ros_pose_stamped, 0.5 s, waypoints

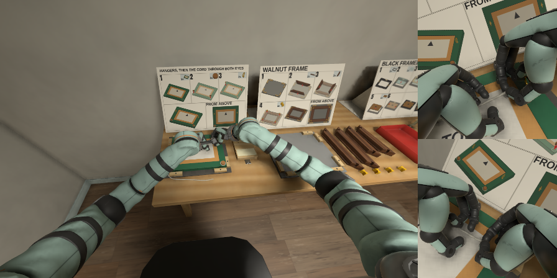R 542 -66 26, -12 48 -87, 97 23 0, 0, tips 15 33 91, 16 44 92, 5 37 59. L 536 -41 20, 8 -46 -88, -99 -17 0, 8, tips 15 -25 90, 15 -54 91, 6 -37 62. Base. Head -5 42. Camera 135 -8 518, 66 -6 -75, -9 -100 1
right_pose: {position: {x: 0.5416, y: -0.0655, z: 0.0261}, orientation: {x: -0.599, y: -0.758, z: -0.160, w: 0.202}}
right_gripper: {position: 0.0000}
right_thumb: {thumb_x: 0.0145, thumb_y: 0.0332, thumb_z: 0.0907}
right_index: {index_x: 0.0157, index_y: 0.0441, index_z: 0.0922}
right_middle: {middle_x: 0.0053, middle_y: 0.0365, middle_z: 0.0590}
left_pose: {position: {x: 0.5365, y: -0.0408, z: 0.0199}, orientation: {x: 0.743, y: -0.625, z: 0.184, w: 0.156}}
left_gripper: {position: 0.0081}
left_thumb: {thumb_x: 0.0149, thumb_y: -0.0247, thumb_z: 0.0902}
left_index: {index_x: 0.0146, index_y: -0.0542, index_z: 0.0912}
left_middle: {middle_x: 0.0056, middle_y: -0.0365, middle_z: 0.0619}
base: {forward: 0.0000, left: 0.0000, turn_left: 0.000}
head: {pan: -0.087, tilt: 0.732}

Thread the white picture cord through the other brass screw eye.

right_pose: {position: {x: 0.5418, y: -0.0651, z: 0.0261}, orientation: {x: -0.599, y: -0.758, z: -0.159, w: 0.202}}
right_thumb: {thumb_x: 0.0147, thumb_y: 0.0356, thumb_z: 0.0894}
right_index: {index_x: 0.0159, index_y: 0.0415, index_z: 0.0906}
right_middle: {middle_x: 0.0052, middle_y: 0.0365, middle_z: 0.0589}
left_pose: {position: {x: 0.5366, y: -0.0406, z: 0.0193}, orientation: {x: 0.743, y: -0.624, z: 0.184, w: 0.157}}
left_gripper: {position: 0.0013}
left_thumb: {thumb_x: 0.0149, thumb_y: -0.0289, thumb_z: 0.0905}
left_index: {index_x: 0.0154, index_y: -0.0481, index_z: 0.0915}
left_middle: {middle_x: 0.0056, middle_y: -0.0366, middle_z: 0.0612}
